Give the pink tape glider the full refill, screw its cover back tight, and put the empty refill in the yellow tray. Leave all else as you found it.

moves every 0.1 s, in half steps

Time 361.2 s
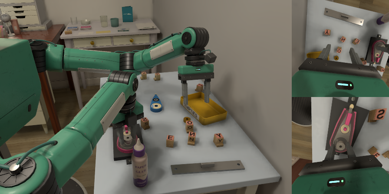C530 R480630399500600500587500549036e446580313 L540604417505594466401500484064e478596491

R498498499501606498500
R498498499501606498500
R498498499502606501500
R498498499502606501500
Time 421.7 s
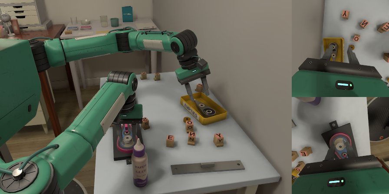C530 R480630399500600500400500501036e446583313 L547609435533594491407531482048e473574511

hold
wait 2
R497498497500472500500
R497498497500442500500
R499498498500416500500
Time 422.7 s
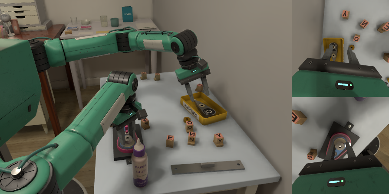C530 R479630399500600500443500418036e446582313 L547609435533594491407531482048e473574511

R499498498500392500500
R499498498500392500500
R498498499500390500500
R496498499500390500500
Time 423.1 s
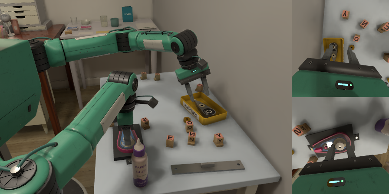C530 R480630399500600500520500402036e446581313 L547609435533594491407531482048e473574511

R496500499500392500500
R498500499500392500500
R498498499500392500500
R499498498500392500500
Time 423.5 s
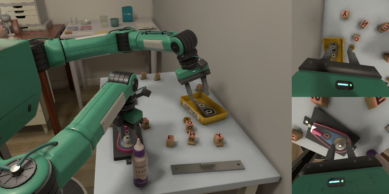C530 R479630399500600500585500447036e446580313 L547609435533594491407531482048e473574511

R499498498500390500500
R498498499500390500500
R498498499500392500500
R496498499499392498500
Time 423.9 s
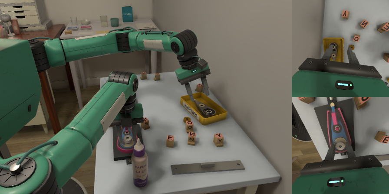C530 R480630399499600500597500525036e446580313 L547609435533594491407531482048e473574511

R497498497501392498500
R499498498500392500500
R499498498498392501500
R498498499498390499500
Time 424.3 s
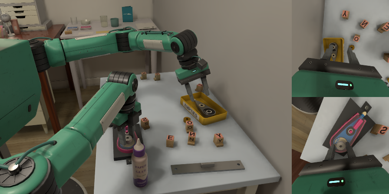C530 R479630399500600500550500587036e446579313 L547609435533594491407531482048e473574511

R498498499500390500500
R498498499500392500500
R499498498498392499500
R497498497498392499500
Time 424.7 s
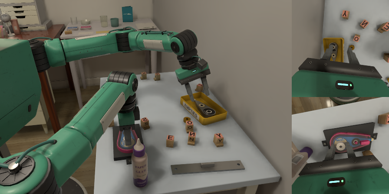C530 R480630399500600500471500596036e446579313 L547609435533594491407531482048e473574511

R496498499500394500500
R498498499500408500500
R498498499500428500464
R498498499500458500500
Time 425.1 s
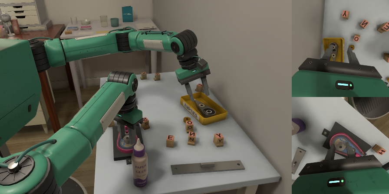C530 R479630399500600500418500557032e446579313 L547609435533594491407531482048e473574511

R499498498500488500500
R499498498500524500500
R499498498500556500500
R498498499500584500500
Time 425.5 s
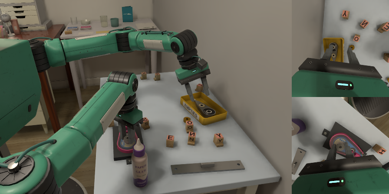C530 R479630399500600500426500567027e446579313 L547609435533594491407531482048e473574511

R498498499500600500500
R498498499501606498500
R499498498501608498500
R499498498502610501500
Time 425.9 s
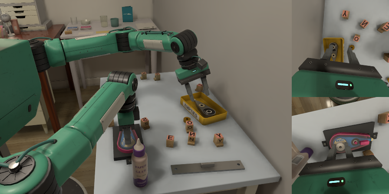C530 R479630399500600500493500600027e446579313 L547609435533594491407531482048e473574511

R499498498502610501500
R499500498500608500500
R497500497500608500500
R497500495500610500500
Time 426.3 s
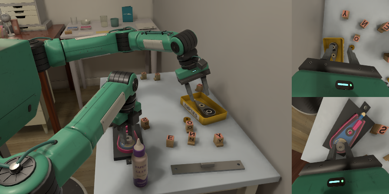C530 R479630400500600500567500574027e446580313 L547609435533594491407531482048e473574511

R497500495500610500500
R497500495500608500500
R497500495500608500500
R497500495500610500500
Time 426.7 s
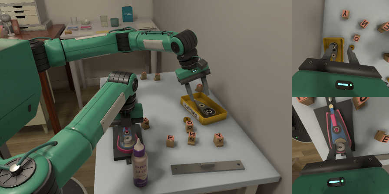C530 R480630400500600501600500502027e446580313 L547609435533594491407531482048e473574511

R497500495498610499500
R495500495498608499500
R495500495499608502500
R495500495499610502500
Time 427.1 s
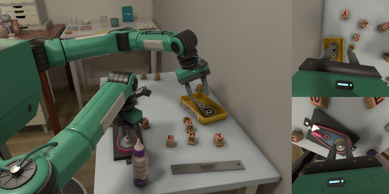C530 R480630400500600501571500429027e446581313 L547609435533594491407531482048e473574511

R495500495499610502500
R495500495499608502500
R495500497499608502500
R495500497499608502500
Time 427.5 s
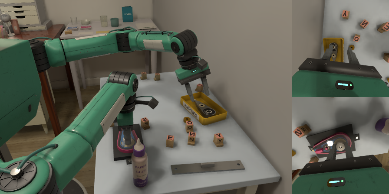C530 R480630399500600501498501400027e446582313 L547609435533594491407531482048e473574511

R495500497499608502500e500496500
R495500497499608502500
R494500498500610500500
R494500498500610500500
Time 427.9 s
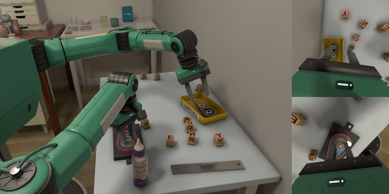C530 R480630399501600501426501433027e446581312 L547609435533594491407531482048e473574511

R494500498499606502500
R496500499499592502500
R496500499499572502510
R496498499500542500509
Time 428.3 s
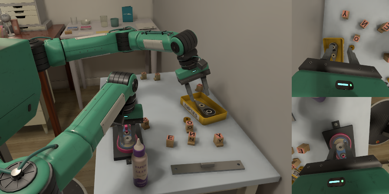C530 R480630399500600500400500494027e446582313 L547609435533594491407531482048e473574511

hold
hold
R499498498500500500500
hold
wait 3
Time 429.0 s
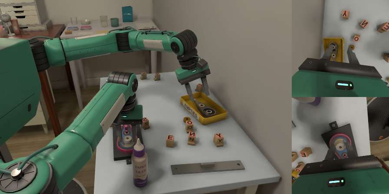C530 R479630399500600500400500501036e446582313 L547609435533594491407531482048e473574511

R498498499500472500500
R498498499500442500500
R498500499500416500500
R498500499498400499500
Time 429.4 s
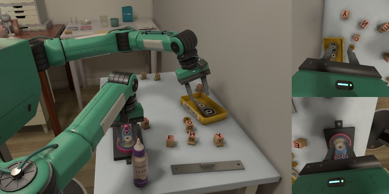C530 R479630399500600500407500464036e446582313 L547609435533594491407531482048e473574511

R498498499498394499500
R498496499500392500500
R499498498500390500500
R497498497500390500500
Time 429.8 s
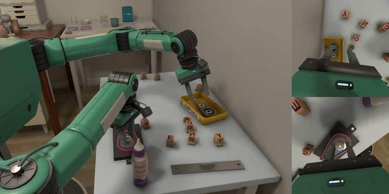C530 R480630399500600500461500408036e446581313 L547609435533594491407531482048e473574511

R496498499500392500500
R498498499500392500500
R498498499500392500500
R498498499500392500500
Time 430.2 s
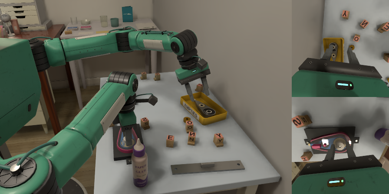C530 R479630399500600500539500408036e446580313 L547609435533594491407531482048e473574511

R498498499500392500500
R498498499500390500500
R499498498500390500500
R499498498500392500500
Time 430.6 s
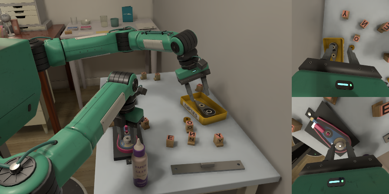C530 R480630399500600500594500465036e446580313 L547609435533594491407531482048e473574511

R496498499500392500500
R496498499500392500500
R499498498500392500500
R499500498500392500500
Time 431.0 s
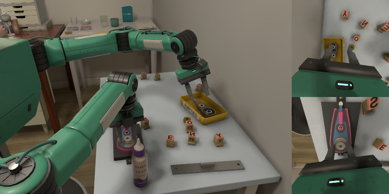C530 R479630399500600500590500543036e446579313 L547609435533594491407531482048e473574511

R498500499498390499500
R498498499498390499500
R498498499500392500500
R499498498500392500500
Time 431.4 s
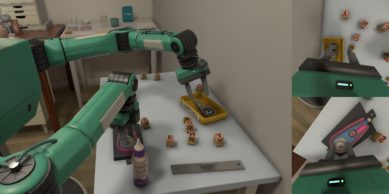C530 R480630399500600500531500595036e446579313 L547609435533594491407531482048e473574511

R499498498500392500500
R498498499498392499500
R498498499498392499500
R498498499500394500500
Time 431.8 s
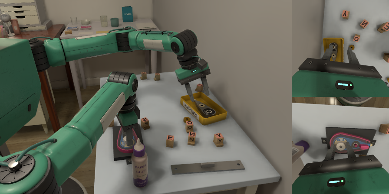C530 R480630399500600500453500588036e446578313 L547609435533594491407531482048e473574511

R498498499500408500500
R497498497500428500464
R496498499500458500500
R498498499500488500500
